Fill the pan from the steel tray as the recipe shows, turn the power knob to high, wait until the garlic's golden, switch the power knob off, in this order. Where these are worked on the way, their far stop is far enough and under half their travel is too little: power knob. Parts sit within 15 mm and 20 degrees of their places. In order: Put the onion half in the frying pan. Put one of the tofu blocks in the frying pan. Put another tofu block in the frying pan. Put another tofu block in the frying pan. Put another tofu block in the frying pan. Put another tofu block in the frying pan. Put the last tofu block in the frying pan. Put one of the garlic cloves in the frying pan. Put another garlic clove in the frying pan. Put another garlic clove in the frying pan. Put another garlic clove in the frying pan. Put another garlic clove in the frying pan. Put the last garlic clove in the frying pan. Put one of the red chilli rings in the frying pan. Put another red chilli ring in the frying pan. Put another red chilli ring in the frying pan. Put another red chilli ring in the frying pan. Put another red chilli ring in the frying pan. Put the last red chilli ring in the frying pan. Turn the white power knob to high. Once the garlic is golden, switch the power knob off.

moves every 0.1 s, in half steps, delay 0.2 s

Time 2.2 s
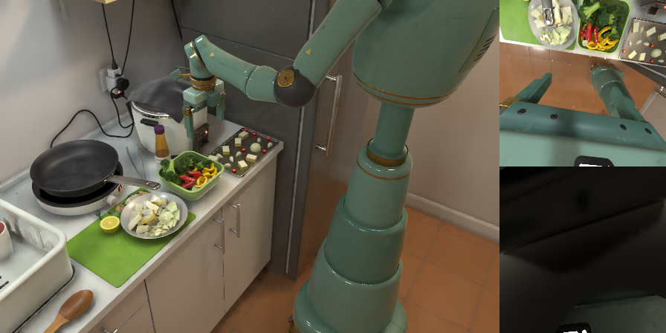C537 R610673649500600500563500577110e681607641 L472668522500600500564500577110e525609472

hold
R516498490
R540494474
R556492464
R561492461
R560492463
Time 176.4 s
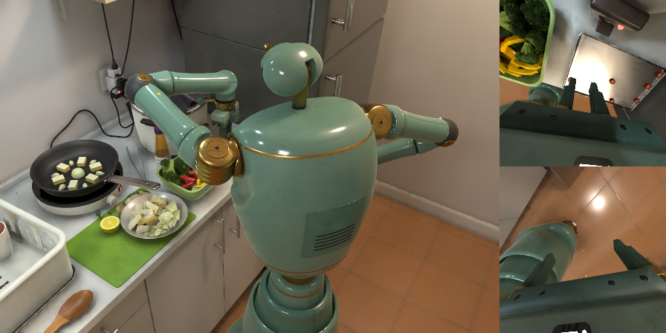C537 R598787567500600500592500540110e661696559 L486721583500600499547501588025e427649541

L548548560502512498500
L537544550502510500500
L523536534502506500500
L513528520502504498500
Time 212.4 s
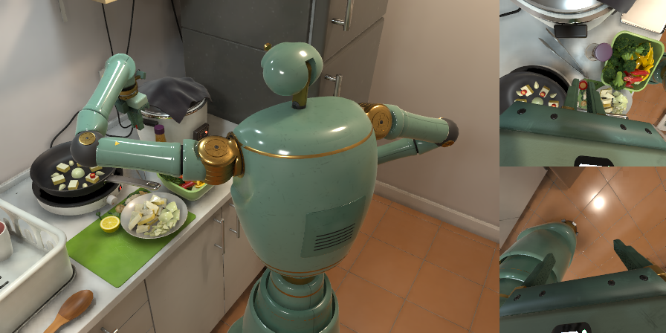C537 R599787567500600500592500540110e661696559 L412694561508599512582500443015e402662486

L394524476
L396528478
L395532482
L397536486
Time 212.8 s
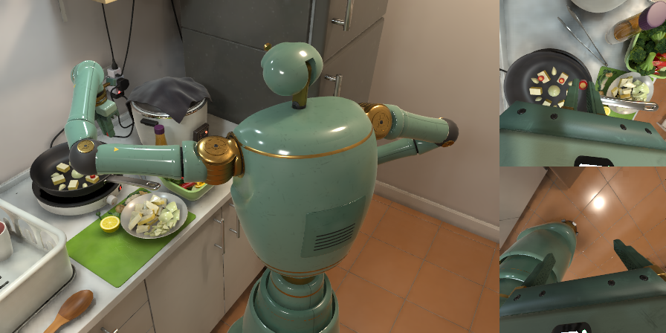C537 R599787567500600500592500540110e661696559 L390698556508599511582500443015e402665482

L398542491
L404546496
L409548498
L423544501
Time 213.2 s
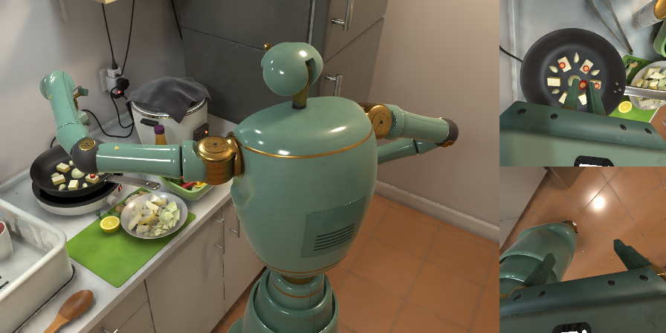C537 R598787567500600500592500540110e661696559 L368705553509599511582499443015e402667488

L441540503
L461536502
L477528503500500502500
L488516500
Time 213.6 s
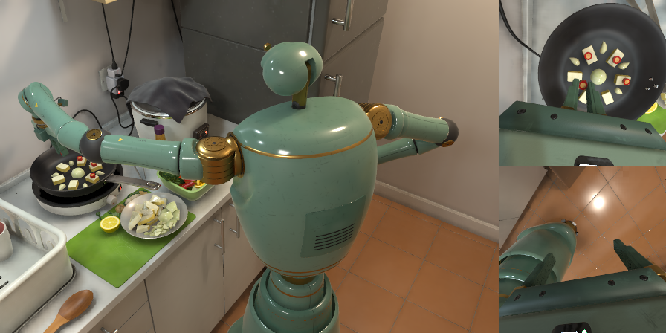C537 R598787567500600500592500540110e661696559 L352714554509599511582499443015e403669502

hold
hold
hold
hold
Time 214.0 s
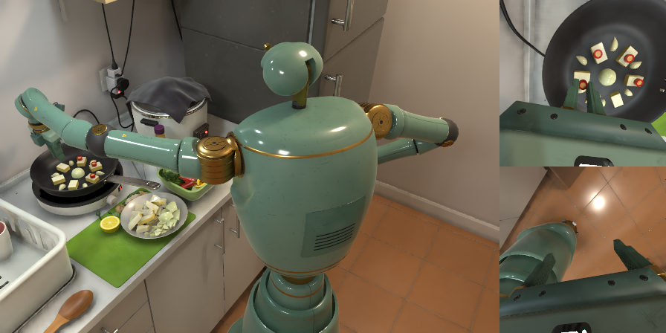C537 R598787568500600500592500540110e661696559 L349718554508599511582500443015e404670508

L496512499
L494524497
L498530500
L502528502
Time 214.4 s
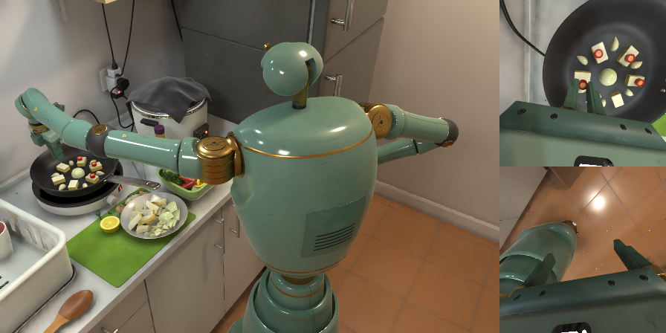C537 R599787567500600500592500540110e661696559 L348719554508599511582500443015e404670509

L502520502
L502512500
hold
L500500498500500500506
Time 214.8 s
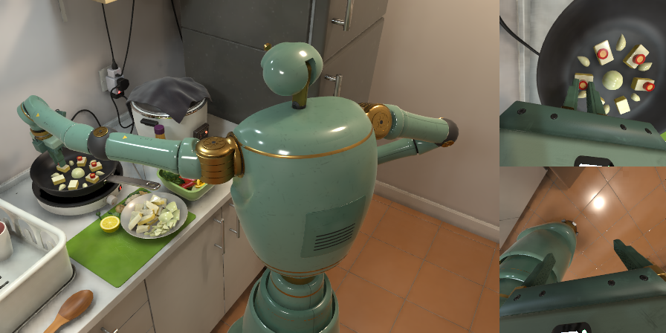C537 R598787567500600500592500540110e661696559 L348725554508599511582500443015e405673509

hold
L500500500
hold
hold
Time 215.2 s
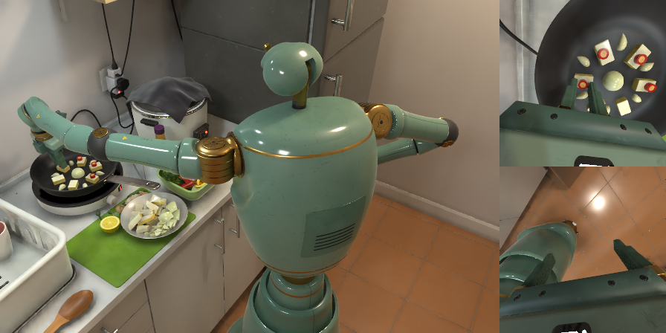C537 R598787567500600500592500540110e661696559 L348726554508599511582500443021e404673509

hold
L498476498
L501452494
L519434495
